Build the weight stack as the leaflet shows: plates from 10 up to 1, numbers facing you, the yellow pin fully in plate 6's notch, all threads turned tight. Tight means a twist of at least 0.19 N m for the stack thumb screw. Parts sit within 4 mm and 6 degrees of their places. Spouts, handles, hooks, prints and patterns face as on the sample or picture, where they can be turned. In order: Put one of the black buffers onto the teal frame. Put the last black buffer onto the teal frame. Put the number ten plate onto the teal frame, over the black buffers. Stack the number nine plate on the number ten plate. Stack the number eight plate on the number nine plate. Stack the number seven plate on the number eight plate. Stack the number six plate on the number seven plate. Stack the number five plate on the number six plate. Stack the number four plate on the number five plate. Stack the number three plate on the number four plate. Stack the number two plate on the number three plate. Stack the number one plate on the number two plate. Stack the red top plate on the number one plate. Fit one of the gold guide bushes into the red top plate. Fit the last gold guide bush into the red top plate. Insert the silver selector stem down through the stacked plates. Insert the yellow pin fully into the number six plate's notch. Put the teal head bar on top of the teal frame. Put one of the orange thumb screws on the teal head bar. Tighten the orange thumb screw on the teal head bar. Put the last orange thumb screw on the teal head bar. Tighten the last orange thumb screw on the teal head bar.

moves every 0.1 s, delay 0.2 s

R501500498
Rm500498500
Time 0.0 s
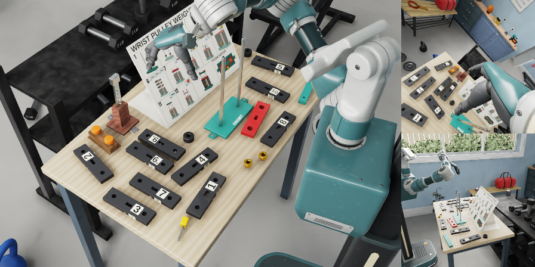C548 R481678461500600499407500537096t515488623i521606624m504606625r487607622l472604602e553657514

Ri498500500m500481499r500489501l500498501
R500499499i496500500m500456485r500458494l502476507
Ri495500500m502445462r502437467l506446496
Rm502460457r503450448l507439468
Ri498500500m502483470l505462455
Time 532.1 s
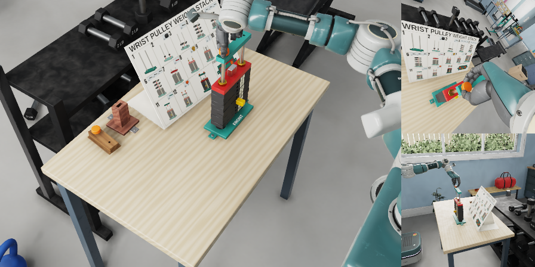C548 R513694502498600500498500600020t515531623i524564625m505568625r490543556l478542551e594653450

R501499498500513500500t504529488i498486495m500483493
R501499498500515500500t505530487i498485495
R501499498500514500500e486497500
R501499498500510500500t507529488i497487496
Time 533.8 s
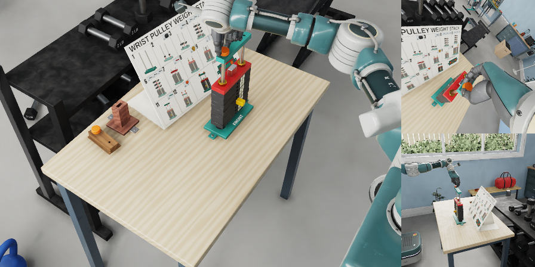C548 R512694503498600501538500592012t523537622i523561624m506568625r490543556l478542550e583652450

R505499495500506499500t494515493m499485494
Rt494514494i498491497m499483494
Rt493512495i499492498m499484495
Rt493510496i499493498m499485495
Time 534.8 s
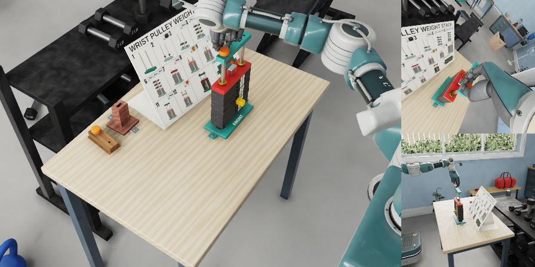C548 R512693503498600501546500589009t525542620i523562624m507569625r490542558l478541552e581652449

R502500498500501500500t492482501m500506500r500500502
R498501500t498494500i500503500m500502500r500500502l500500502
Rt500499500
Rt501502500r500500502
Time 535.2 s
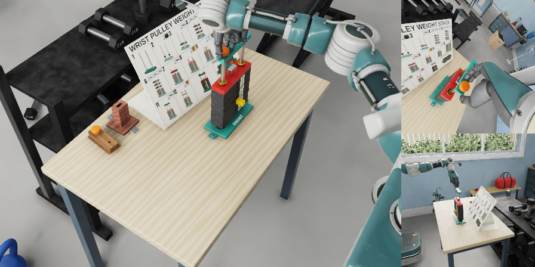C548 R514693502498600500548500588047t514515624i523577625m506577625r490541563l478540557e581652449

Rr500500502l500500501
hold
hold
Rl501500501
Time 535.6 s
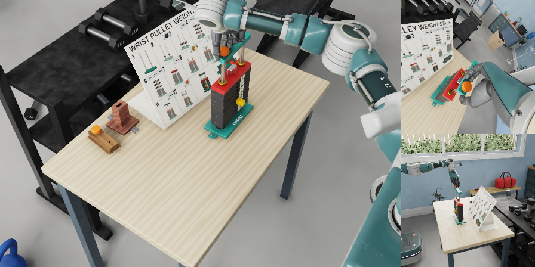C548 R513694503498600500547500588045t515517624i524577625m506577625r490541565l478540559e580652449

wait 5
R501497498
R501490498
R500481499
R500474499
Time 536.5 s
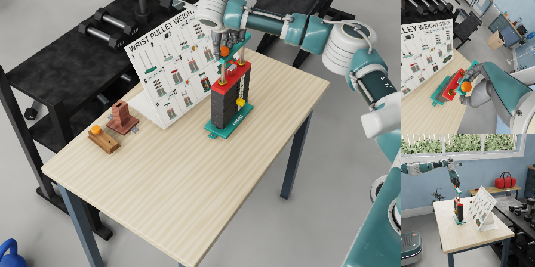C548 R513692503498600500547500588045t515517624i524577625m506577625r490541566l479540560e580652449

R501471498
R502473500
R504479502e498488499
R503488502e499492499
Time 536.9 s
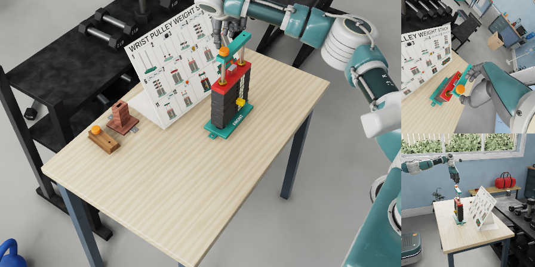C548 R514681503498600500547500588045t515517624i524577625m506577625r490541566l479540560e579648449

hold
hold
hold
hold
B501500501
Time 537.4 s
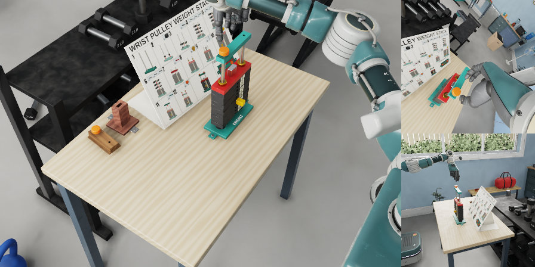C548 R514679504498600500547500588045t515517624i524577625m506577625r490541566l479540560e579646449

B503497508
B509491520
B516483536
B523477550
B528473561
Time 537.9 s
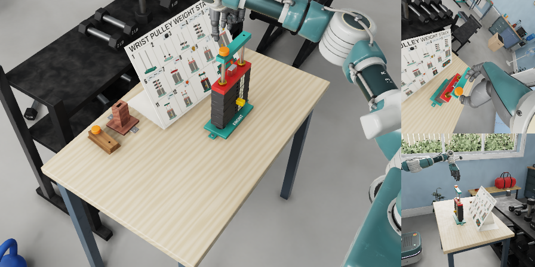C548 R507678504498600501544500590045t515517624i524577625m506577625r490541566l479540560e571646453

B531470568
B533468573
B534468575
B534469574
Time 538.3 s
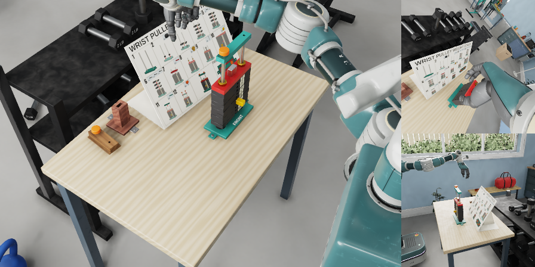C548 R466679503498600500524500597045t515517624i524577625m506577625r490541566l479540560e542646465

B532471569
B528473562
B523478551
B517483538
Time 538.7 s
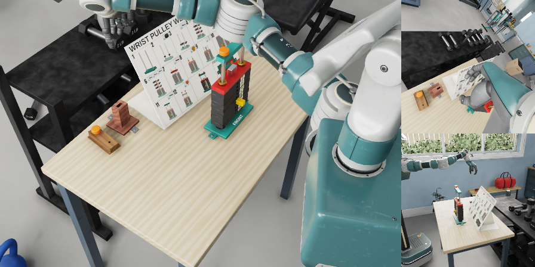C548 R426679493499600500504500600045t515517624i524577625m506577625r490541566l479540560e510646471

B510490523
hold
hold
hold
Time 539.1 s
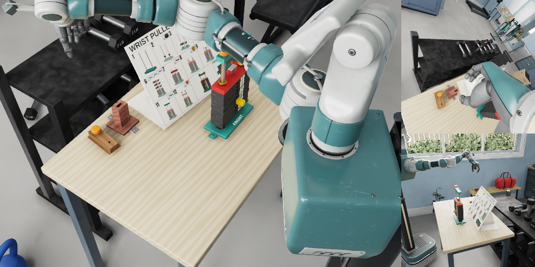C548 R412679487499600500496500600045t515517624i524577625m506577625r490541566l479540560e497645472

hold
hold
hold
hold
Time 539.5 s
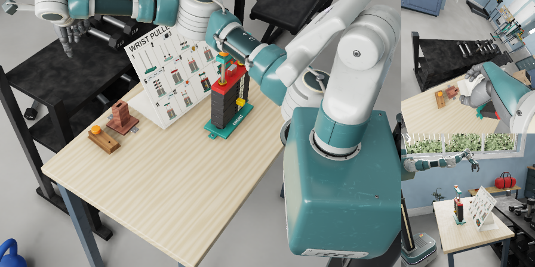C548 R414678487498600500497500600045t515517624i524577625m506577625r490541566l479540560e497646472

hold
R502501499500499500500
R501514500500495500500
R501530501500490500500
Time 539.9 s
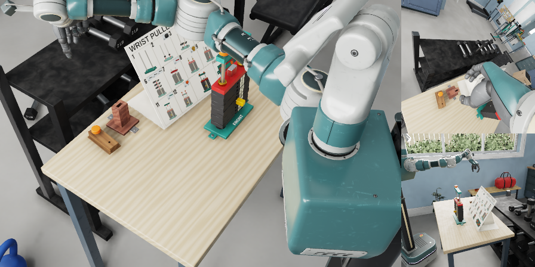C548 R413679487498600500496500600045t515517624i524577625m506577625r490541566l479540560e497646472

R502543503500485500500
R502548504500483500500
R502551503500482500500
R501551502500482501500e516517510
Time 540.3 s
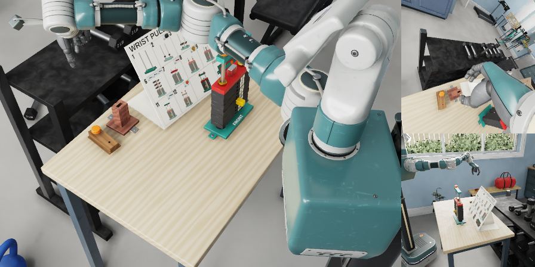C548 R413692488499600499480500598045t515517624i524577625m506577625r490541566l479540560e503653477

R501551503501482501500e514515508
R501551503500482501500e512516506
R501552503500481500500e510517504
R501551504500481500500
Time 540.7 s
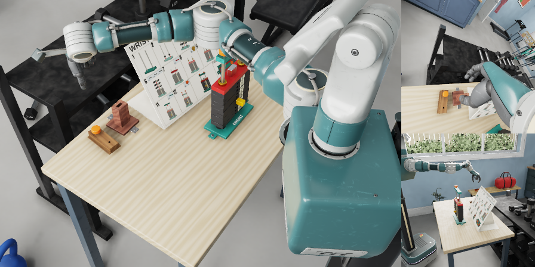C548 R413717490499600499452500588045t515517624i524577625m506577625r490541566l479540560e509660480

R501551504500482501500
R502549503500483501500
R502542502501485501500
R501532501501488501500
